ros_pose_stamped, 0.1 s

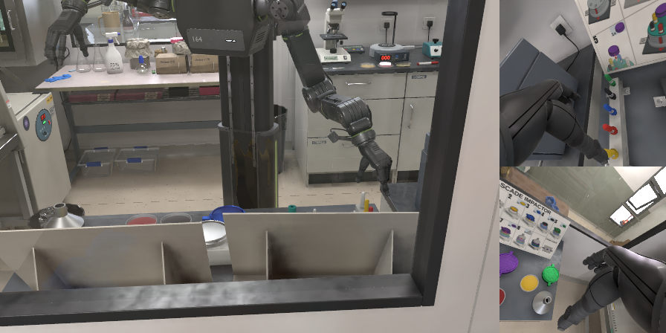R 530 -203 464, 0 0 -100, 100 0 0, 81, tips 13 -10 103, 18 89 104, 3 90 105, -11 90 102, -24 88 86. L 325 543 123, 0 0 -100, -51 -86 0, 60, tips 13 11 103, 13 -87 104, 5 -37 62, -8 -34 56, -18 -33 50. Base. Camera 1489 696 718, -83 -36 -42, -39 92 -3
right_pose: {position: {x: 0.5304, y: -0.2027, z: 0.4644}, orientation: {x: -0.708, y: -0.707, z: 0.001, w: 0.001}}
right_gripper: {position: 0.0806}
right_thumb: {thumb_x: 0.0125, thumb_y: -0.0104, thumb_z: 0.1033}
right_index: {index_x: 0.0178, index_y: 0.0890, index_z: 0.1043}
right_middle: {middle_x: 0.0033, middle_y: 0.0896, middle_z: 0.1053}
right_ring: {ring_x: -0.0106, ring_y: 0.0899, ring_z: 0.1022}
right_little: {little_x: -0.0237, little_y: 0.0878, little_z: 0.0858}
left_pose: {position: {x: 0.3248, y: 0.5433, z: 0.1231}, orientation: {x: -0.965, y: 0.262, z: 0.001, w: 0.000}}
left_gripper: {position: 0.0601}
left_thumb: {thumb_x: 0.0127, thumb_y: 0.0106, thumb_z: 0.1032}
left_index: {index_x: 0.0126, index_y: -0.0875, index_z: 0.1043}
left_middle: {middle_x: 0.0050, middle_y: -0.0368, middle_z: 0.0624}
left_ring: {ring_x: -0.0083, ring_y: -0.0335, ring_z: 0.0556}
left_little: {little_x: -0.0179, little_y: -0.0330, little_z: 0.0500}
base: {forward: 0.0000, left: 0.0000, turn_left: 0.000}

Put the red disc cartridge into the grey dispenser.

left_pose: {position: {x: 0.3257, y: 0.5435, z: 0.1154}, orientation: {x: -0.965, y: 0.262, z: 0.001, w: 0.000}}
left_gripper: {position: 0.0501}
left_thumb: {thumb_x: 0.0127, thumb_y: 0.0021, thumb_z: 0.1042}
left_index: {index_x: 0.0126, index_y: -0.0787, index_z: 0.1054}
left_middle: {middle_x: 0.0047, middle_y: -0.0369, middle_z: 0.0624}
left_ring: {ring_x: -0.0084, ring_y: -0.0335, ring_z: 0.0556}
left_little: {little_x: -0.0176, little_y: -0.0330, little_z: 0.0499}
